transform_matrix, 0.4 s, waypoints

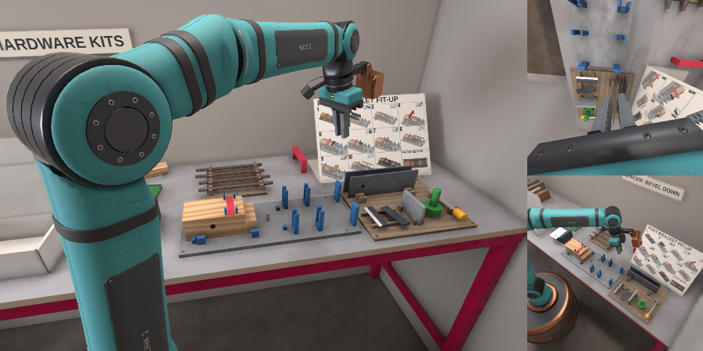R 708 49 231, 17 -9 -98, 30 95 -3, 13. Camera 40 -315 510, 62 62 -49, 70 -72 -2
matrix: -0.937 0.302 0.174 0.708 0.290 0.953 -0.088 0.049 -0.192 -0.032 -0.981 0.231; gripper: 0.013

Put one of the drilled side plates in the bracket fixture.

matrix: -0.740 0.590 0.323 0.837 0.539 0.807 -0.240 0.016 -0.403 -0.003 -0.915 0.110
